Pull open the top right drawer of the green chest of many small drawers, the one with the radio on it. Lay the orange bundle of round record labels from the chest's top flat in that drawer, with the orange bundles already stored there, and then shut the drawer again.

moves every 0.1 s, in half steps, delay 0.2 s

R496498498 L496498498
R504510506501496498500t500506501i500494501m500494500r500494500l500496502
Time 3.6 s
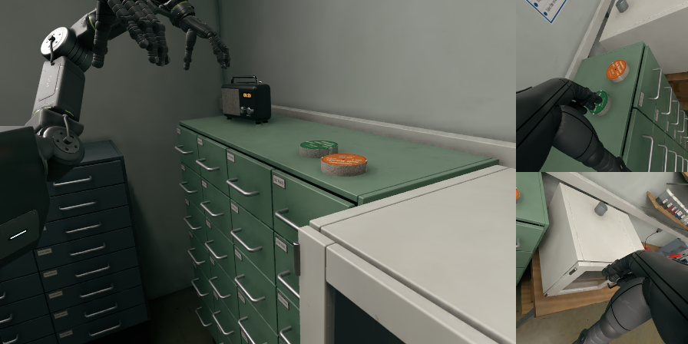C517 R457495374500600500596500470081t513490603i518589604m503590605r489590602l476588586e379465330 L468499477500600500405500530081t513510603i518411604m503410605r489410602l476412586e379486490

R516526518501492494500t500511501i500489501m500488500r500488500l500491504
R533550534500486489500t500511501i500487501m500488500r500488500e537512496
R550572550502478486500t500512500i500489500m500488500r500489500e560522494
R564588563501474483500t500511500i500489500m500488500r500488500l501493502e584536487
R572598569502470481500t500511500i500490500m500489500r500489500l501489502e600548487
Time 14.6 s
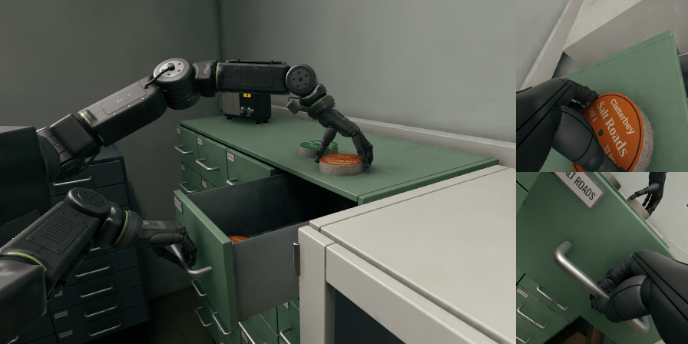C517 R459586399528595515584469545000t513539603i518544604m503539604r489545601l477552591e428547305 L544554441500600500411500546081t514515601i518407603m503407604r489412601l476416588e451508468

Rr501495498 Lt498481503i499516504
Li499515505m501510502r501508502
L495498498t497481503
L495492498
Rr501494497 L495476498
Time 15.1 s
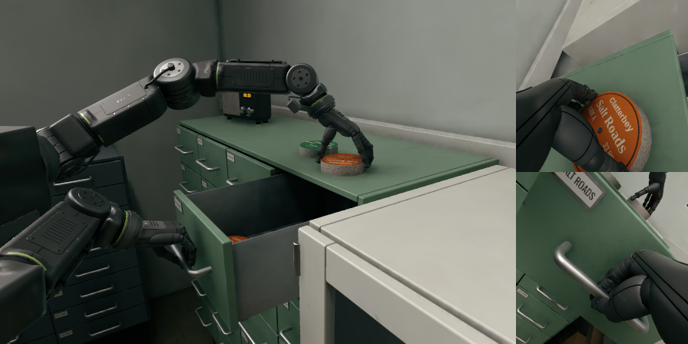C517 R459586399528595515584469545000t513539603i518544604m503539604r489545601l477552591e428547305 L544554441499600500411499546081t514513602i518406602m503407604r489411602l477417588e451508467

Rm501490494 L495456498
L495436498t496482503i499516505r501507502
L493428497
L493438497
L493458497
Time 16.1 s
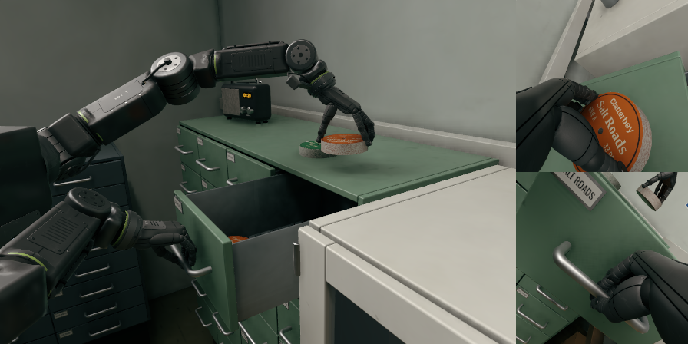C517 R459586399528595515584469545000t513538603i518544604m504539604r490544601l477552591e428547305 L544542441500600500411500546081t513514602i518407603m503407604r489411602l477416588e450505465

L449500477501512498500
L416502463500520500500
L391502450500528500500t496484503m502511502r502507502
Rt506533478 L373504442500532500500
L364508436500536500500
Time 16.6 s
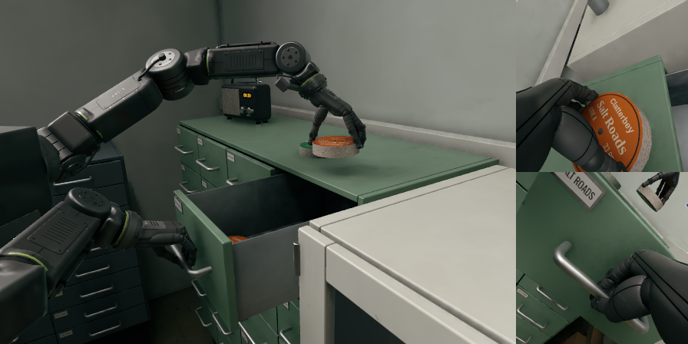C517 R459586399528595515584469545000t513538603i518544604m504539604r490544601l477552591e428547305 L535542437500600500415500553081t512514602i518407603m503407604r489411602l477416588e444501473

L364522436499538502500
L373542440499536502500t497484503i498515504r501506501
Rm500491495 L402576455499526502500
L435608469
L465630485
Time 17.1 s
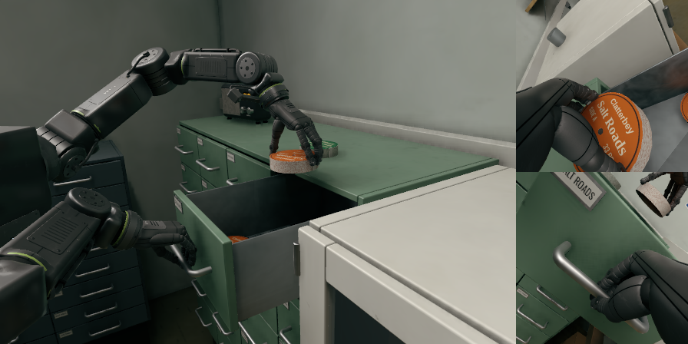C517 R459586399528595515584469545000t513538603i518544604m504539604r490544601l477552591e428547305 L511549426501600500430500571081t512515602i518408603m504408605r490411602l477416588e433501485

L482642492t499484503m500510501
L490646498
L492644499500502500500
L494632499
L492616499
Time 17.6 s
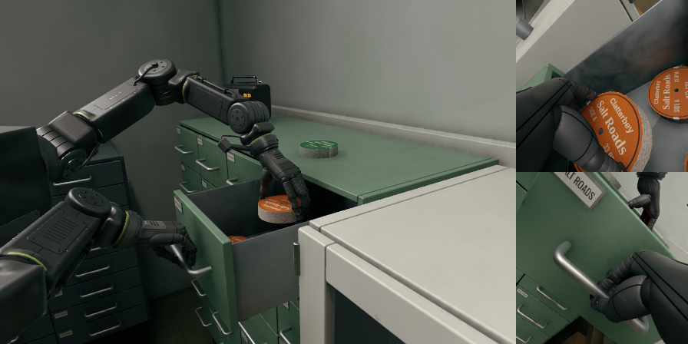C517 R459586399528595515584469545000t513538603i518544604m505539605r490544601l477552591e428547305 L508576424500600500432500573081t513514602i518408603m503407604r490411602l477416588e437509486

L494588499
L495560498
Rr501494497 L495538498
L495526498
L495514498
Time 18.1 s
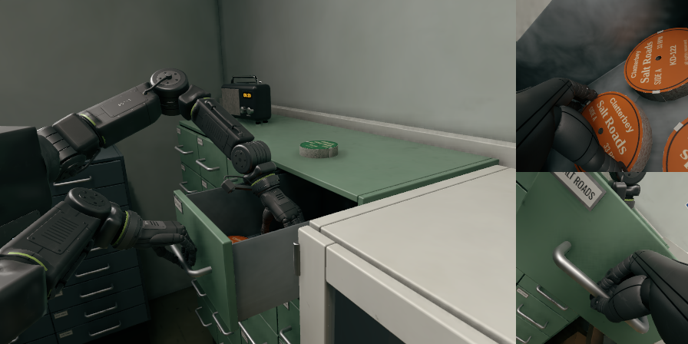C517 R459586399528595515584469545000t513538603i518544604m505539605r490544601l477552591e428547305 L507595424500600500432500574081t513514602i518408603m503407604r490411602l477416588e442514484

L494506499
Lt497485503i498514504m501511502r500507502
hold
hold
Lt498493502i499507503m501506501r501503501
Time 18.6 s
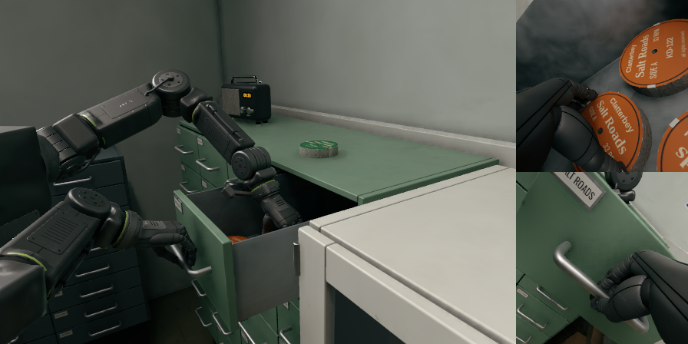C517 R459586398528595515584469545000t513538603i518544604m505539605r490544601l477552591e428547305 L507596424500600500432500574081t513514602i518407603m503407604r489411602l477416588e443514483

Lt500499500i501500500m500500499r501500500l500499500
Rl501496499 L494498499t500501500i500499499m500499499r500499500
L495494498t500501500i500499499m500498499r500498499l500499499
L495476498t500502500i499499499m500498499r500498499l500498499
L495456498t500501499i500498498m500497498r500497498l500497499e489486504
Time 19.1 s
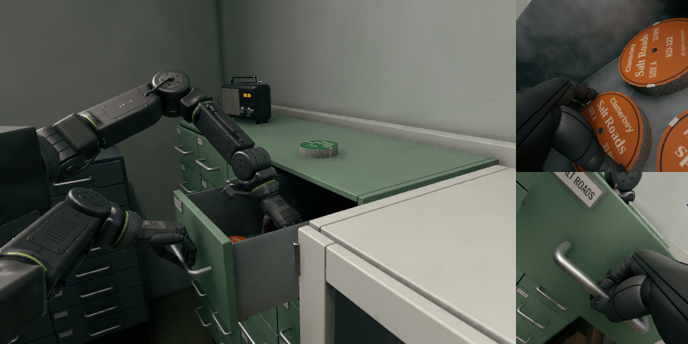C517 R459586399528595515584469545000t513538603i518544604m505539605r490544601l477552591e428547305 L507597424500600500432500574081t513517601i518406602m503405603r490410602l477416588e443514483

L495424498t500506496i500493495m500493495r500492495l500492495e481478509
L495396498t502509493i500488491m500488491r500487492l500489492e475474513
L495374498t499510493i500487491m500488491r500490493l499486489e469470515
L494360499t497506495i500493495m500494495r500491494e468468512
L494354499t498503497i500499499m500499499e471466507
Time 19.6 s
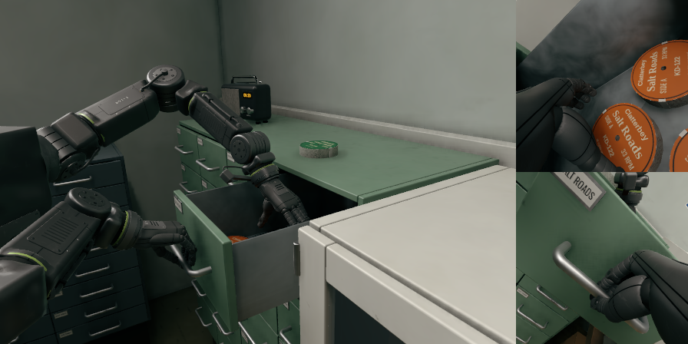C517 R459586399528595515584469545000t513538603i518544604m505539605r490544601l477552591e428547305 L507582424500600500432500574081t514526595i518395594m503394595r490398595l476404580e439510486

L494354499t500500499l499496496
L490354507r500499499
L487358519
L482366540
Rr501493496 L476380564
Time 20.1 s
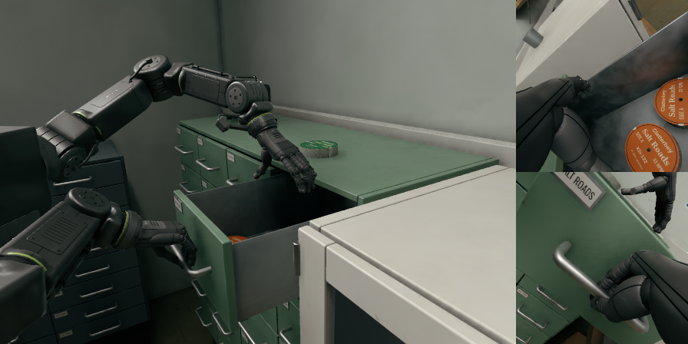C517 R459586398528595515584469545000t513538603i518544604m505539605r490544601l477552591e428547305 L507554425500600500432500573081t513528592i518393592m503393594r490393591l475397573e432504487

L468402587
L465422600
Rr501494497 L467444595
L472462577
L481480548
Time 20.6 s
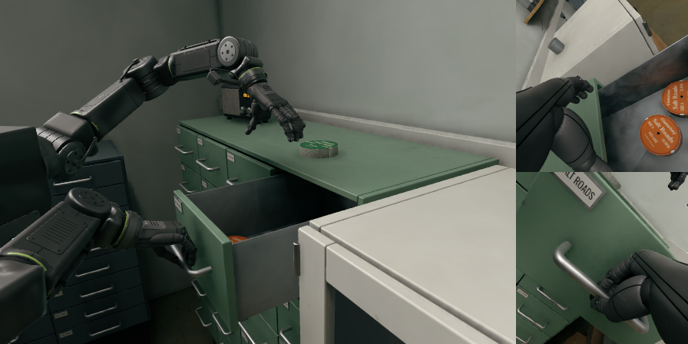C517 R459586399528595515584469545000t513538603i518544604m505539605r490544601l477552591e428547305 L502535441501600499432501574081t513527592i518394592m503393594r490393591l475397573e424506495

hold
L492496508
hold
hold
hold
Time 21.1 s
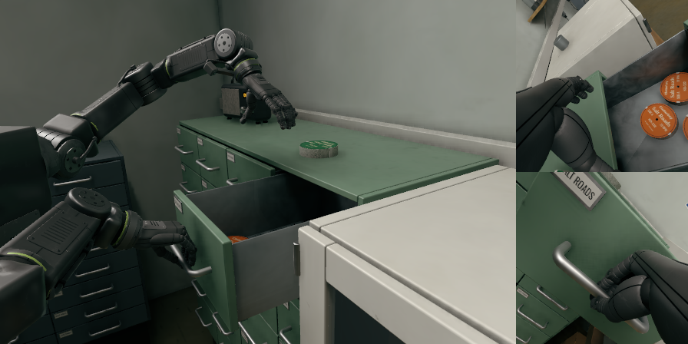C517 R459586399527595515584469545000t513538603i518544604m505539605r490544601l477552591e428547305 L501533447500600500432500574081t513527592i518394592m503393594r490393591l475397573e422508497

R507492505i498480489
R520492513501502498500
R549492528502502496500
R574492541503502493500
R598492554504502491500m500492495
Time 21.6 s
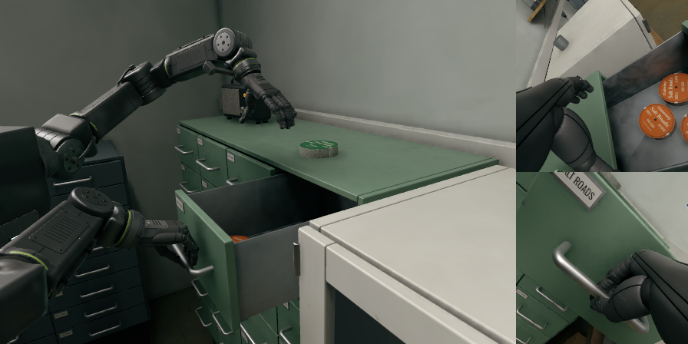C517 R462586400528595515584468545000t513538603i518543604m505538604r490543601l477551591e428547307 L500533447500600500432500574081t513527592i518394592m503393594r490393591l475397573e422508497

R613492561505502489500
R619492563507502490500l501496499
R619492563507502490500m501493496
R619490563507500488500
R617490562506500487500
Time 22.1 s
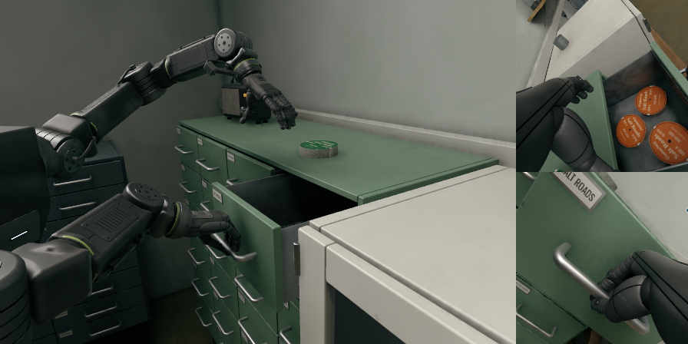C517 R484586412533593518582463543000t512538603i518543604m503538604r490543600l477551591e432548320 L501533447500600500432500574081t513527592i518394592m503393594r490393591l475397573e422508497

R610490557506502487500
R597490552505502489500
R576490540
R553490528503502493500
R532490516
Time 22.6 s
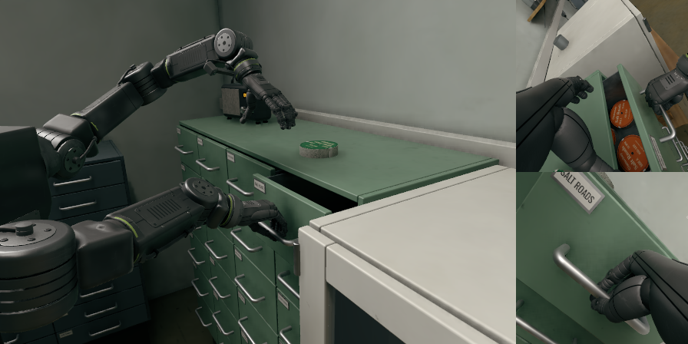C517 R506586423539590521579456543000t512538603i518543604m503537604r490542600l477551591e433548338 L501533447500600500432500574081t513527592i518394592m503393594r490393591l475397573e422508497

R518490508
R511490505l501496499
R507490503501502498500
R504490502t508534477
R500490500501502498500i498480489
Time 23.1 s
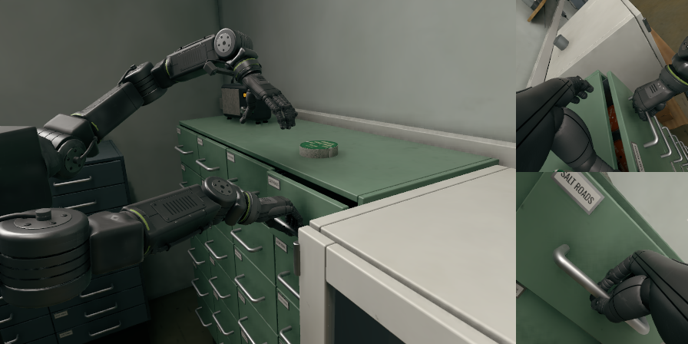C517 R512586427540589522578454542000t512538603i518543604m503538604r490543600l477551591e433549345 L501533447500600500432500574081t513527592i518394592m503393594r490393591l475397573e422508497

R498490499
R496490498
R496490498501502498500
R496490498
R498490499
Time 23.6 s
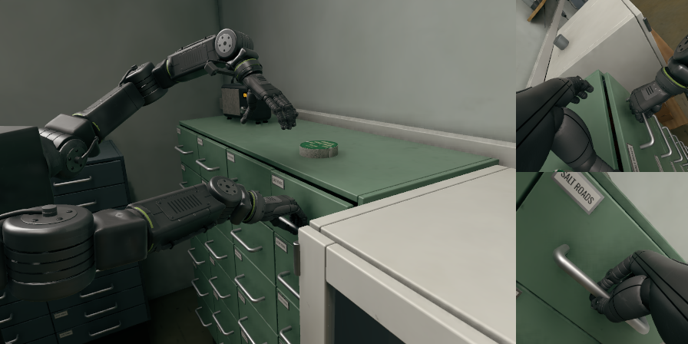C517 R514586428541589522578454542000t513538603i518543604m503538604r490543600l477551591e433549347 L501533447500600500432500574081t513527592i518394592m503393594r490393591l475397573e421508497

R500490500 L492496499
hold
hold
Rr500496498l500496499
hold
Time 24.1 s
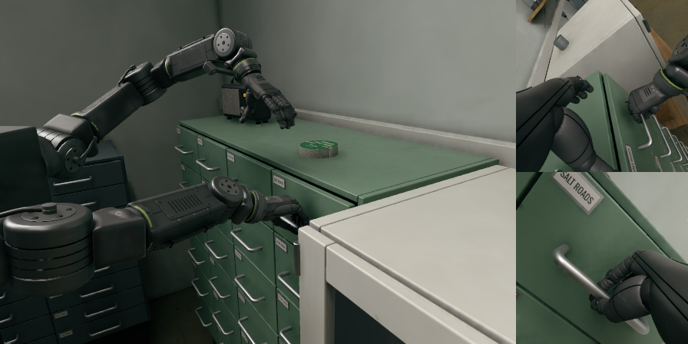C517 R515586428541588522578453542000t513538603i518543604m503537604r490542600l477551591e432549349 L500533447500600500432500574081t513527592i518394592m503393594r490393591l475397573e422508497

hold
R495488496t504519491i499490495m501497498r501498499l501498499
R493488495t500501500i500500501m500500501r501500500l501500500
Rt500499500i500501500m500501500r500501500l500501500
R491490496i499502500m500502500r500502500l500502500
R489492495t500501499i500502499m500502499r500502499l499503500
R489492495t500500499i500503500m500503499r500502499l500504500
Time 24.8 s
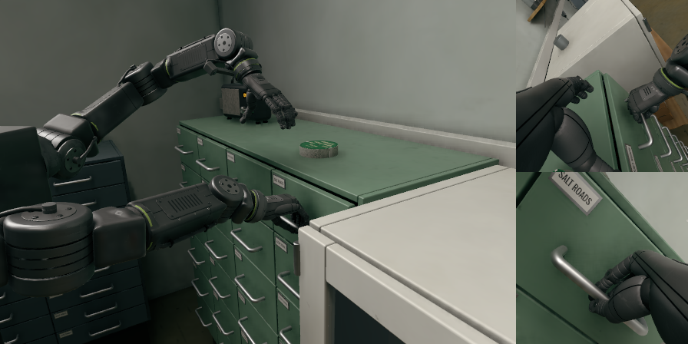C517 R515585428541588522578453541000t513533604i519544605m502539605r490544601l477551591e432548348 L501533447500600500432500574081t513527592i518394592m503393594r490393591l475397573e422508497

R489488495t500493499i500510500m499515501r500509500l499509501
R489484495t500484499i500517500m500518499r500513500l500512501
R487474494t500476499i499519500m501523498r500519500l499517501
R488466493t500479500i499519501m502520499r500518501l500515500
R484454491t500482501i499518501m501518501r500519501l501514497
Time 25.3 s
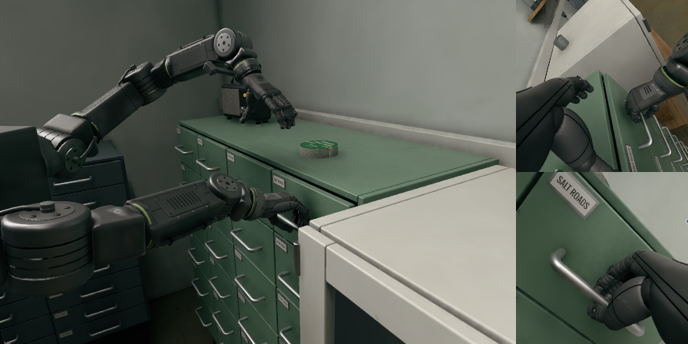C517 R513583427542588522578453541027t513519604i519560605m502558604r489559601l476566592e433547347 L500533447500600500432500574081t513527592i518394592m503393594r490393591l475397573e422508497

R476442485t500484501i500518500m501518501r500517501l501512496
R456434476t500483500i500515500m500524500r500518500l501509496
R435432465t500487499m500524498
R420442458i500506499m500513499r500508500l499507497
R418456457i500503499m500502500r500503500e501484424
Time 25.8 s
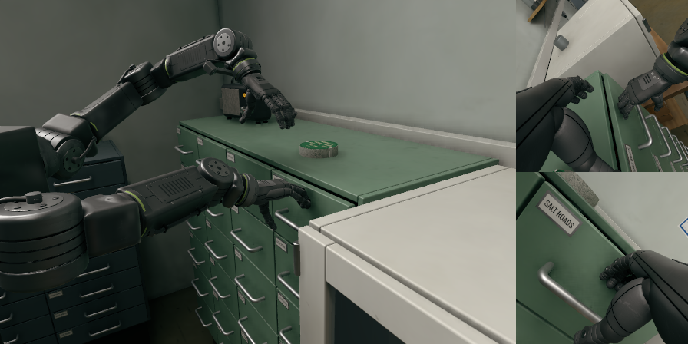C517 R509574425542588522578453541079t513494604i518585605m503585605r489585603l478583589e434541339 L501533447500600500432500574081t513527592i518394592m503393594r490393591l475397573e422508497

R438474466m500496502
Rm500496501
hold
R494498499
hold
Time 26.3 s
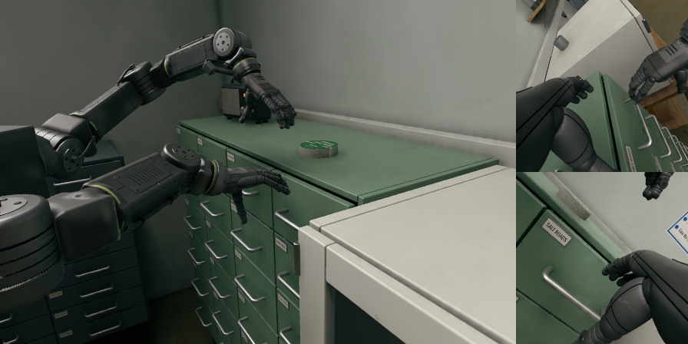C517 R498567419542588522578453541081t513489603i518589604m503590605r489590602l477586587e434539328 L500533447500600500432500574081t513527592i518394592m503393594r490393591l475397573e422508497

hold
hold
hold
R495498498
hold
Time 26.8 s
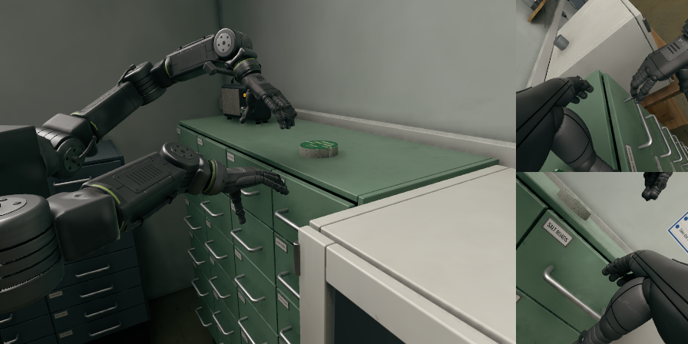C517 R498567419542588522578453541081t513489603i518589604m503590605r489590602l477586587e434539328 L500533447500600500432500574081t513527592i518394592m503393594r490393591l475397573e422508497

hold
hold
hold
hold
hold
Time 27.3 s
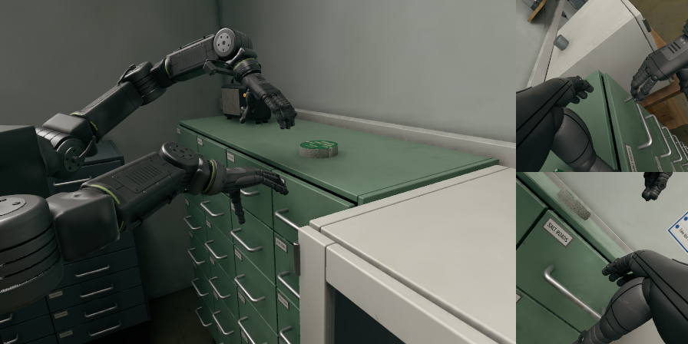C517 R497567419541588522578453541081t513489603i518589604m503590605r489590602l477586587e434539328 L501533447500600500432500574081t513527592i518394592m503393594r490393591l475397573e422508497

hold
hold
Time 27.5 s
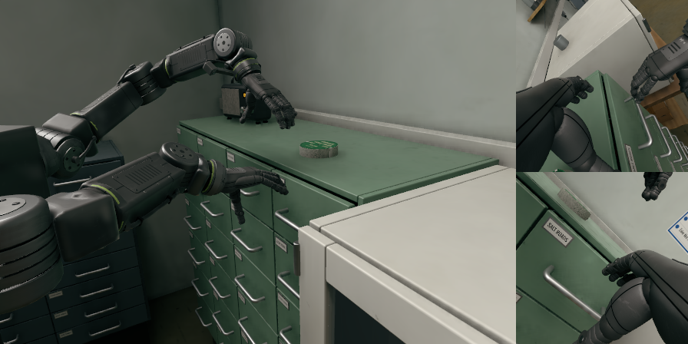C517 R497567419541588522578453541081t513489603i518589604m503590605r489590602l477586587e434539328 L500533447500600500432500574081t513527592i518394592m503393594r490393591l475397573e422508497

hold
hold
hold
hold
hold
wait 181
done
